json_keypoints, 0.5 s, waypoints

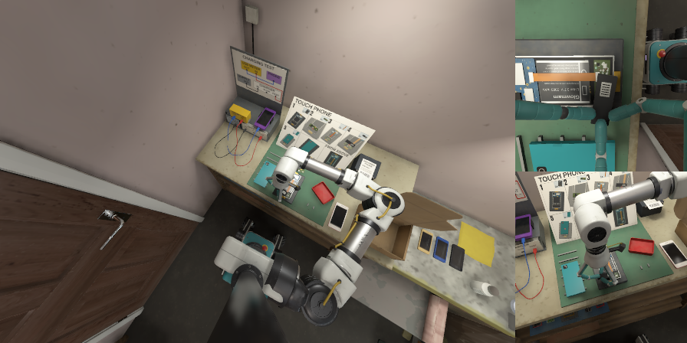R 405 34 835, 0 0 -100, -83 56 0, 12, tips 0 -15 166, 12 11 166, -5 3 163. Camera 133 18 1755, 32 17 -93, 45 -89 -1
{"arm": {"points": [404.4, 34.5, 954.9, 417.7, 25.4, 835.0, 391.5, 43.0, 834.9], "thumb": [0.0, -14.7, 165.8], "index": [11.6, 11.0, 166.0], "middle": [-5.2, 2.8, 162.6]}}

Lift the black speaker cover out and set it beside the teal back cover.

{"arm": {"points": [415.4, 151.4, 938.3, 423.9, 145.8, 818.3, 407.2, 156.8, 818.3], "thumb": [0.0, -10.6, 165.9], "index": [9.5, 5.1, 165.1], "middle": [-8.9, 4.6, 165.5]}}
